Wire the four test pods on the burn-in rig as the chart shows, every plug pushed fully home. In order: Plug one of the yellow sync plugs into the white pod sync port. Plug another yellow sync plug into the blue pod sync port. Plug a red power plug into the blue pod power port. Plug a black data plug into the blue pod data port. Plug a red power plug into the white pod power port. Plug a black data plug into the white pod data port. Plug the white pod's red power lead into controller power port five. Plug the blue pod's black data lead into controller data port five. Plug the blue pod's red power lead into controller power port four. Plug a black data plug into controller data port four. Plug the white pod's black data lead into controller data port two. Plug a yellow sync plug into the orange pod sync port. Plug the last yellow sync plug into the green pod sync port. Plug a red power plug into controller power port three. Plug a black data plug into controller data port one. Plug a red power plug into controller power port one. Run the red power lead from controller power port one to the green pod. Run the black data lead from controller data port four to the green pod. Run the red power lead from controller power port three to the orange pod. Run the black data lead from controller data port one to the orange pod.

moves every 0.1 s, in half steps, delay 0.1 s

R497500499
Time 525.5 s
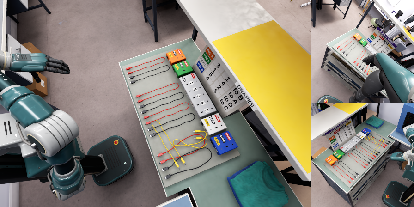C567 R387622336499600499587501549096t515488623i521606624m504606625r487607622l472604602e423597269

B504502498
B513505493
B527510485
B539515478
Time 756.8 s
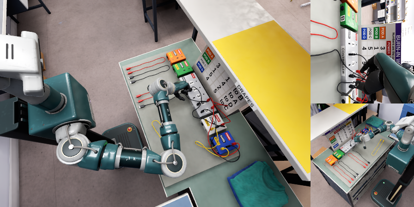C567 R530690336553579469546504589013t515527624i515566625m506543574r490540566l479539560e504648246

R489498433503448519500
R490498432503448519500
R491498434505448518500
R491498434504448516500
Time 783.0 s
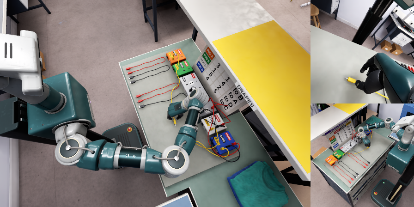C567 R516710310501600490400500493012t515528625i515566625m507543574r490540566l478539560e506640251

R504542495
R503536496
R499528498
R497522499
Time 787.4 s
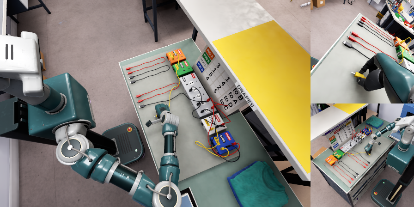C567 R492721320490599498475500597000t515537624i516559625m507545563r490543556l478542551e497643222

Rt500499500i500501500
Rt500499500i500502500
Rt500499500i500502500
Rt500498500i500503500
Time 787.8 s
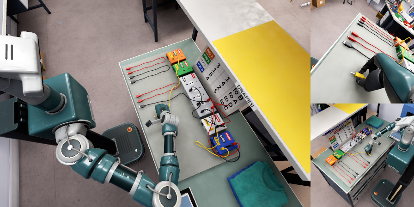C567 R492721320490600498475500597002t515535624i516560625m507545563r490543556l478542551e497644223

Rt500493500i500506500m500500502r500499501l500499501
Rt500491500i499507500m500499505r500500503l500500503
Rt500491500i499507500m500499504r500499504l500499504
Rt500492500i499505500m500500506r500498507l501497504
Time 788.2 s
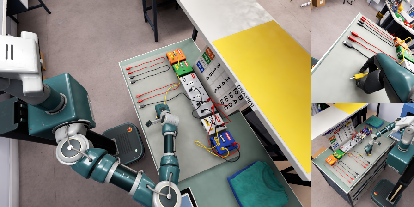C567 R492721320490600498475500597010t515530624i516566625m507544567r490542558l478542553e497644223

Ri499503500m499500506l501498505
Rt500500501i500501500m499500506r500499505l501499504
Rt500508499i500494499m500500502r500500501l500500502
Rt501515497i502487497m500500497r500500497l500501498
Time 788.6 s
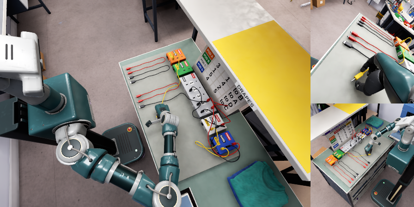C567 R492721320490600498475500597016t515525624i515569625m506543573r490540565l479539559e497644223

Rt501517496i502486497r500500497l501500497
Rt501509498i501492498m500500497r500500497l501501497
Rt500500501i499500501m500500497r500500497l501501498
Rt500496502i499503502m500500497l500500498
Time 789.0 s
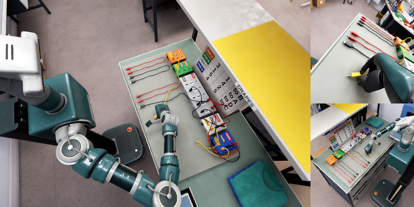C567 R492721320490600498475500597000t516539622i517558623m506544569r490540561l479540555e497644223

Ri499503501m500500497r500501498l500501498
R498500501t500492502i499505502m500500505r500500504l500499504
Rt500492501i499507501r500500505
Rt500492501i499507501l500500503
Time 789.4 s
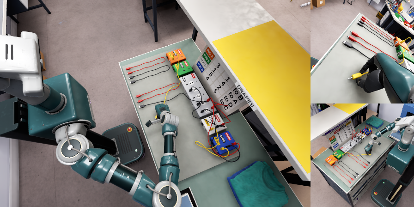C567 R492721320490600498475500597004t515533624i516562625m506543570r490540562l479540556e497644223

Rt500493501i499507501m500500502r500500502l500500502
Rt499494501m500500502r500500502
hold
Ri499503500
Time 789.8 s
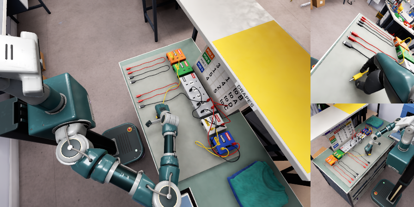C567 R492721320490600498475500597012t515528624i515567626m506543574r490540566l479539559e497644223

hold
hold
Ri499500500
hold
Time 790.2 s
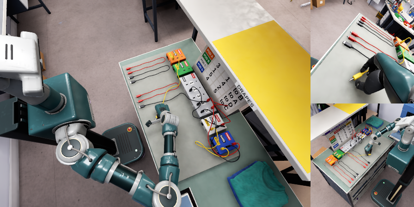C567 R492721320490600498475500597014t515527624i515569626m506544574r490540566l479539559e497644223

R498502501498496501500i500499500
R496502502497488506500
R497502504494476510500i500498500
R497502506493466515500t499498500
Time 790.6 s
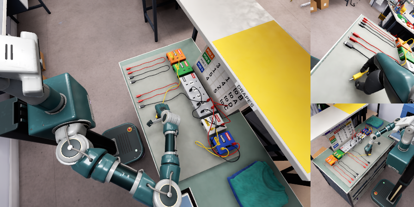C567 R492721320488599496469500595015t515526625i515568626m506544574r490540566l479539559e497644224

R498502508490460519500t499499500i500498500
R498502508487460523500
R497502506482464526500t498501500e522512574
R497504504477468529500t498502500
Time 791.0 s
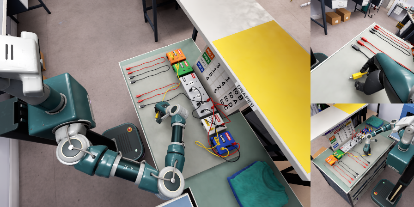C567 R491721321477596484445501584015t515524625i515566626m506543574r490540566l479539559e501648234

R498504505475470530500t499503499
R497506504475470530500t499503499i500500499
R496506502478474526500
R496504502483480519500t500502500
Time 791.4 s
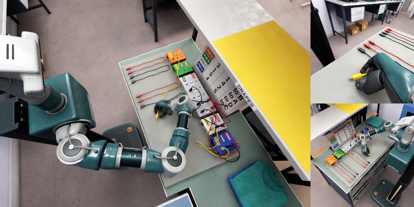C567 R491721321463585462429501570013t514526624i515565625m506543574r490540566l479539559e504651251

R496502500490488510500i500501500
R497502499i500501501
R497502499498498501500
hold
